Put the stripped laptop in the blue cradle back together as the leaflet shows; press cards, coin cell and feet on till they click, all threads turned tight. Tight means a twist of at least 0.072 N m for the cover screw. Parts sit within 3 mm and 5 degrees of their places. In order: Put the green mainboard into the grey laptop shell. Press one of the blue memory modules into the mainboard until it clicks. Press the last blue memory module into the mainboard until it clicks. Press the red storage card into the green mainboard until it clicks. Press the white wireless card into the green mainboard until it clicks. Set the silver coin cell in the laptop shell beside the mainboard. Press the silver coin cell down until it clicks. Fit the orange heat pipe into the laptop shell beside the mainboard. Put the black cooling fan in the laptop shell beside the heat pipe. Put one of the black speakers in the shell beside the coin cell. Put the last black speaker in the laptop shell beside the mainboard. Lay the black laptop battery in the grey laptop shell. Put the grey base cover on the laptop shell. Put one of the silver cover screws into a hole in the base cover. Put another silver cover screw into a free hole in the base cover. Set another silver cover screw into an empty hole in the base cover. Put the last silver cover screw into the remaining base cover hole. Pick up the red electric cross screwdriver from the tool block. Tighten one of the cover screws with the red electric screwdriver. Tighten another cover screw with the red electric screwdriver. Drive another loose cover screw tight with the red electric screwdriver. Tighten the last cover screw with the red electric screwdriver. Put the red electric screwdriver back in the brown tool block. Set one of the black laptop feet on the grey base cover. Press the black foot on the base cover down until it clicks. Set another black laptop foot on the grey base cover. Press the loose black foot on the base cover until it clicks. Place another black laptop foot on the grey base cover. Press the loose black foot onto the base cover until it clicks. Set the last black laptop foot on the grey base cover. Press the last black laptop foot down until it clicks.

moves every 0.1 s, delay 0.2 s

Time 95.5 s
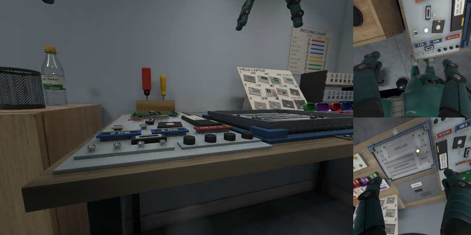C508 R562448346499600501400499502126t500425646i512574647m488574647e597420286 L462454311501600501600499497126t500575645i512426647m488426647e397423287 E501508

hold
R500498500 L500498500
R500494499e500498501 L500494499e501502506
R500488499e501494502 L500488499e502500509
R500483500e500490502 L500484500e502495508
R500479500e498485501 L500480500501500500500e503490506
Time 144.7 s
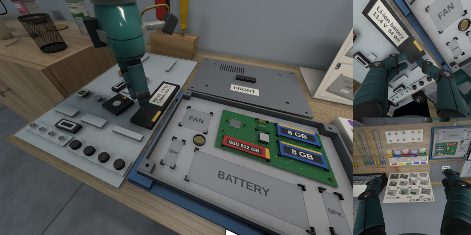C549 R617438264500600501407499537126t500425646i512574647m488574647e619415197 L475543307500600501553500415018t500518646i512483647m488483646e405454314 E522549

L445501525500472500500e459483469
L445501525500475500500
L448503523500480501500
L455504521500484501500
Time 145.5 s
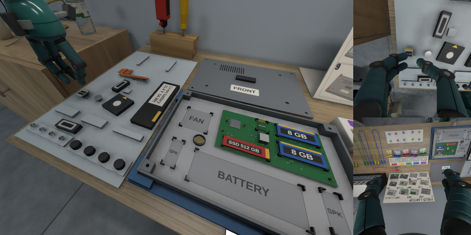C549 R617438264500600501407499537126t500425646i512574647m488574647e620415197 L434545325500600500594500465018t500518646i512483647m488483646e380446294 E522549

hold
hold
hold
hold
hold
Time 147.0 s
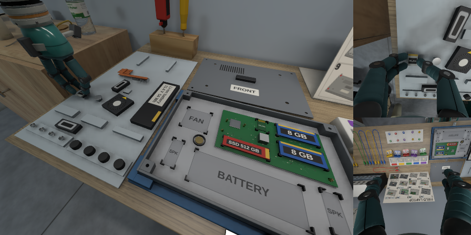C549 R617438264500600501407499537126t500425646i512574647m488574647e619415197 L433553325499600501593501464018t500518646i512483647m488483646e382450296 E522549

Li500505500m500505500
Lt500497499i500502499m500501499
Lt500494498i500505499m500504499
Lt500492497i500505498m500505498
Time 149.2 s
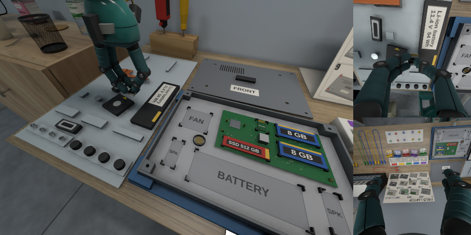C549 R617438264500600501407500537126t500425646i512574647m488574647e619415197 L480543312499600500593501463005t500511645i512489646m488489646e416456318 E522549

L559500483e560511508
L559500483
L559500483
L559501483
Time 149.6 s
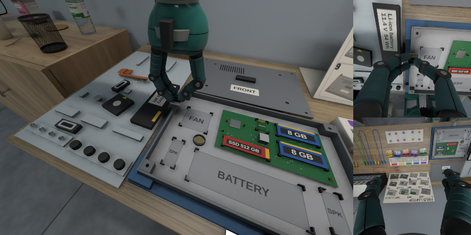C549 R617438264500600501407500537126t500425646i512574647m488574647e619415197 L503543306499600500593501464005t500511645i512489646m488489646e435460322 E522549

L558501483
L554502484
L548505486
L532508491501501499500
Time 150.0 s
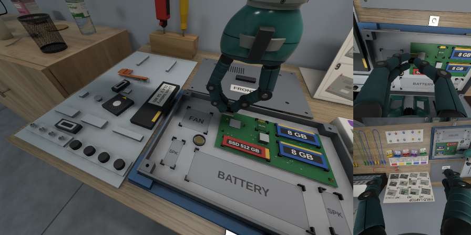C549 R617438264500600501407500537126t500425646i512574647m488574647e619415197 L532543297499600500593500464005t500511645i512489646m488489646e467466317 E522549

L517510496
L506507499
L501503500
hold
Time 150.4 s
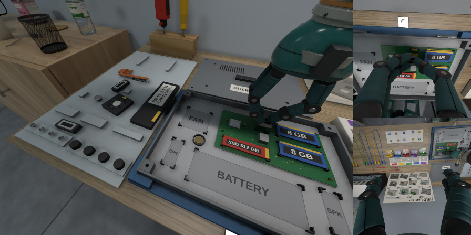C549 R617438264500600501407499537126t500425646i512574647m488574647e619415197 L544546294500600500593500463005t500511645i512489646m488489646e475468313 E522549

hold
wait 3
L500503501500501500500
L500506502
L500506502500501501500
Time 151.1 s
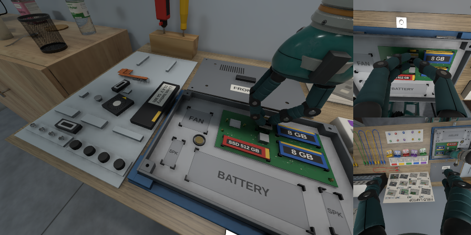C549 R617438264500600501407499537126t500425646i512574647m488574647e619415197 L544547294500600501593500463005t500511645i512489646m488489646e475469313 E522549

L500505501
hold
hold
hold
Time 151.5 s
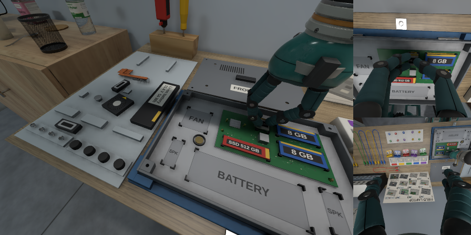C549 R617438264500600501407499537126t500425646i512574647m488574647e619415197 L544549295499600501592501462005t500511645i512489646m488489646e476470313 E522549

L500502500
L500504500
L500506500
L500509500
L500512500
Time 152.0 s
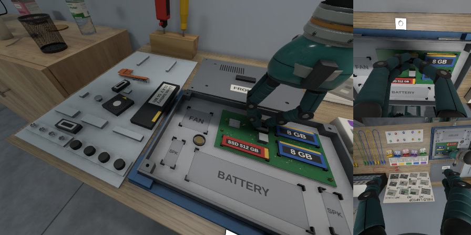C549 R617438264500600501407499537126t500425646i512574647m488574647e620415197 L545550295499600501592501462005t500511645i512489646m488489646e476470313 E522549

L499514500
L499515500
L499515500499500500500
hold
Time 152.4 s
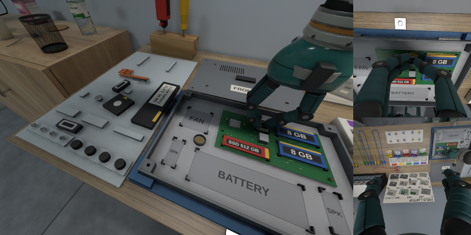C549 R617438264500600501407499537126t500425646i512574647m488574647e620415197 L545550295500600501592501461005t500511645i512488645m488489646e477471313 E522549

hold
L499516500
hold
hold
hold
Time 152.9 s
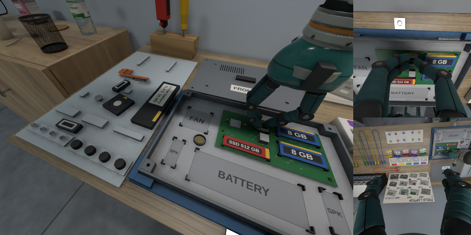C549 R617438264500600501407500537126t500425646i512574647m488574647e620415198 L545550295500600501592500461005t500511644i512488645m488489645e476471313 E522549

L500500501t500493497i500506499m500506498
L499500501t500499499i500501500m500501500
Lt500505500i500496501m500495500
L499500500t500507501i500494501m500494501
Lt500508501i500493501m500493501
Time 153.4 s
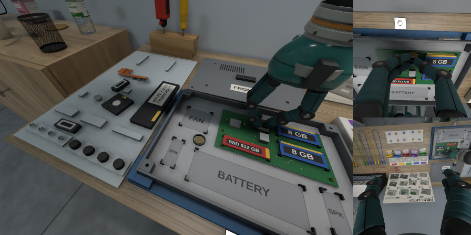C549 R617438264500600501407499537126t500425646i512574647m488574647e619415197 L544550295499600500592501461006t500512645i512489645m488489646e476470313 E522549

Lt500504501i500494501
Li500497500m500498500
Li500499500
L500500500i500501500
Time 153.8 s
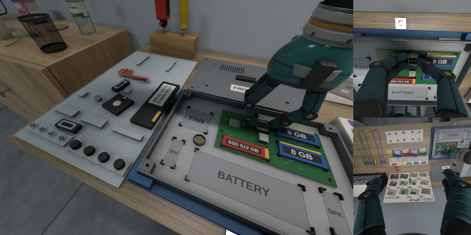C549 R617438264500600501407499537126t500425646i512574647m488574647e619415197 L544550295500600500592500461020t500519646i512482646m488482646e476470313 E522549

L500494500
L500488500
L500487500
L500489500
hold
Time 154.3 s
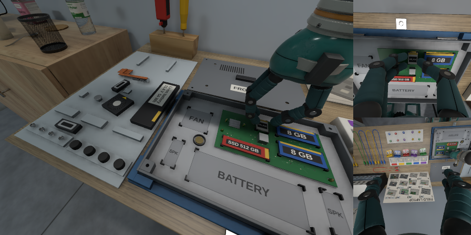C549 R617438264500600501407499537126t500425646i512574647m488574647e619415197 L544547295500600500592500461019t500519646i512483646m488482646e475469313 E522549

hold
hold
L500500500
Li500499500
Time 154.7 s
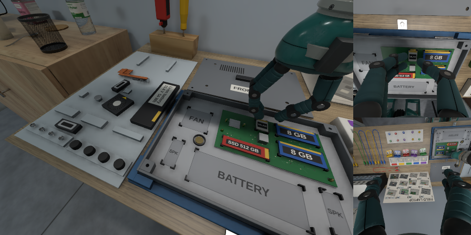C549 R617438264500600501407499537126t500425646i512574647m488574647e619415197 L544544295500600500592500461019t500519646i512483646m488482646e475467314 E522549

Lt500508503i500492503m500492503
Lt500526505i500473505m500474505
Lt500545503i500456503m500459503
Lt500544498i500455498m500452497
Lt500534495i500466495m500465495
Lt500518495
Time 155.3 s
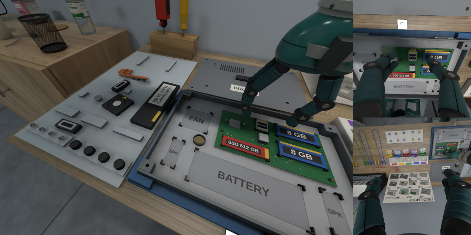C549 R617438264500600501407499537126t500425646i512574647m488574647e619415197 L544544295500600500592500461080t500550651i512452652m488454652e475467314 E522549

hold
hold
L491499502
L481498504500499500500t500496500i500504500m500504500
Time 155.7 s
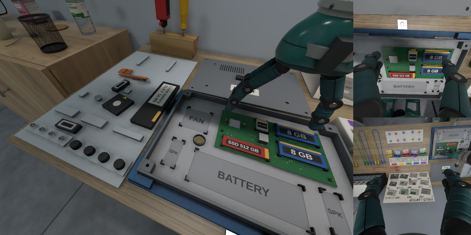C549 R617438264500600501407499537126t500425646i512574647m488574647e619415197 L544544295500600500592500461126t500574646i512427647m488427647e475467314 E522549

L467498508500496500500t500487500i500512500m500512500
L456499512500494501500m500512500
L448499514500493501500t500490500i500510500m500511500
L444500514500492501500t500493500i500510500m500511500
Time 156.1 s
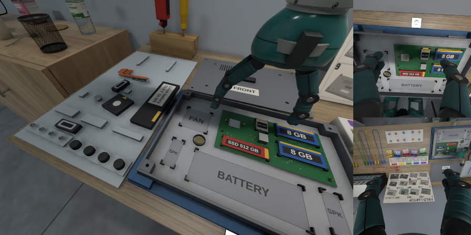C549 R617438264500600501407499537126t500425646i512574647m488574647e619415197 L531543298500600501594501466110t500564646i512437647m488437647e463465319 E522549

L443500515500491501500t500495500i500511500m500511500
L444500515500490501500t500495500i500510500m500511500
L444500515500490501500t500494499i500510499m500511498e445490499
L444500515500489501500t500493499i500511495m500511494e446488494
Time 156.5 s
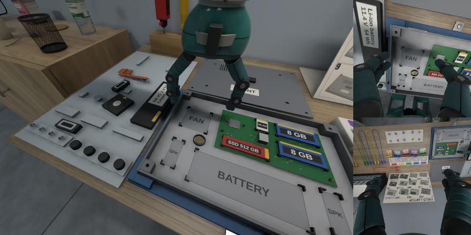C549 R617438264500600501407499537126t500425646i512574647m488574647e619415197 L506543305499600501598501479091t500557646i512448647m488449647e438463322 E522549

L444500515500489501500t500492499i500511491m500512489e446489490
L444500515500489501500t500491499i500513485m500513486e446490485
L443501514500490502500t500491496i500512488m500511489e448488482
L444499515500491501500t500491493i500511492m500511494
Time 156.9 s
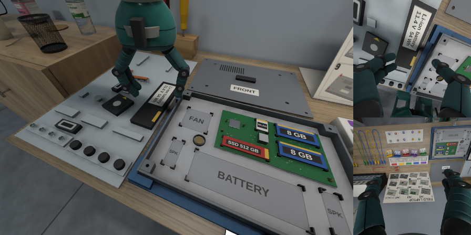C549 R617438264500600501407499537126t500425646i512574647m488574647e619415197 L485543310498600501600502493071t500550645i512461641m488463639e420459319 E522549

L444502515500491501500t500491489i500510497m500510498
L446504515500491501500t500488487i500506499m500506499
L453512513500493501500t500490491i500505500m500506500
L463519510500495501500t500492495i500505500m500504500
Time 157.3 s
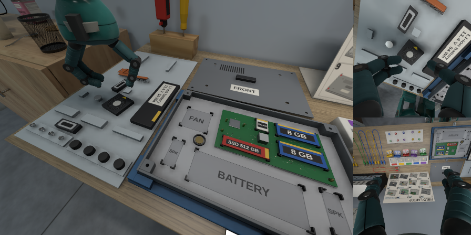C549 R617438264500600501407499537126t500425646i512574647m488574647e619415197 L457544317497600501600503509042t500535634i512475631m488476631e393452306 E522549

L479521506t500494499
L493518502500499500500t500494500
L500510500t500495500i500500499
Lt500492498i500504498m500505498
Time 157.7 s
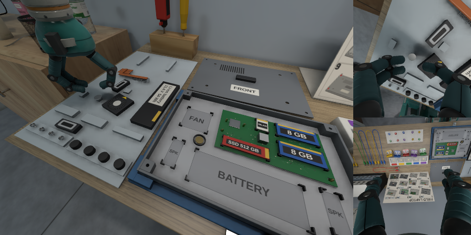C549 R617438264500600501407499537126t500425646i512574647m488574647e620415197 L446551320496600500599504514030t500527629i512479631m488480631e388453302 E522549

L500500500t500498500i500501500m500501500
Lt500495498i500505499m500505498
Lt500489494i500510496m500509495
Lt500500501i500499501m500498501
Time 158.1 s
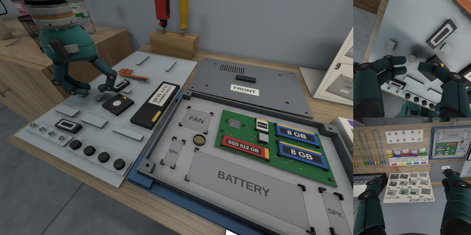C549 R617438264500600501407499537126t500425646i512574647m488574647e619415197 L446553320496600500599504514022t500521629i512482630m488483630e388454303 E522549

hold
Lm500493503
hold
hold
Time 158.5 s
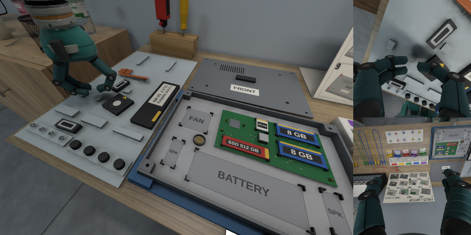C549 R617438264500600501407499537126t500425646i512574647m488574647e619415197 L446553320496600500599504514021t500520629i512482630m488482630e388454303 E522549

L500506501
L500511501e505503504
L499512500
L500509501
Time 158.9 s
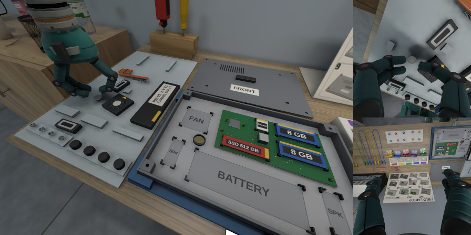C549 R617438264500600501407499537126t500425646i512574647m488574647e619415197 L446554320496600500599504514023t500521630i512481631m488481631e388455303 E522549

L500506500
L500502500500499500500
hold
Lt500494500i500504500m500504500
